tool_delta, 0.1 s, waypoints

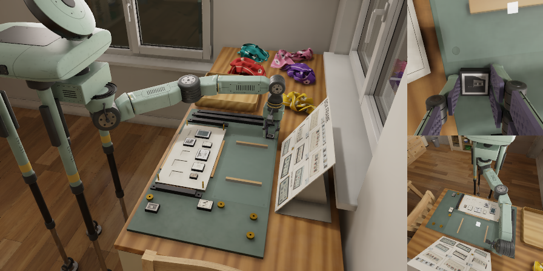R 292 886 1224, 0 100 0, -93 0 37, 33. Base. Camera 922, -1 59 81, 100 2 0

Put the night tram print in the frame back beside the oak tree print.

R501501480500500502490 B500500500
